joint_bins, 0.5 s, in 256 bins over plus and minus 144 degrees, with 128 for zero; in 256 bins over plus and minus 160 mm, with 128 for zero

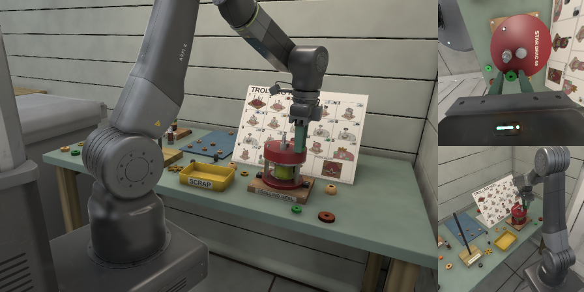R joints 8 32 88 0 60 -111, 519 -127 149, 0 0 -100, 97 24 0, 33. Torso joints 362. Base. Camera -208 -483 417, 70 63 -33, 67 -74 2

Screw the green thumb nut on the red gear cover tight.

128 128 128 128 128 146 0 128 128 128 128
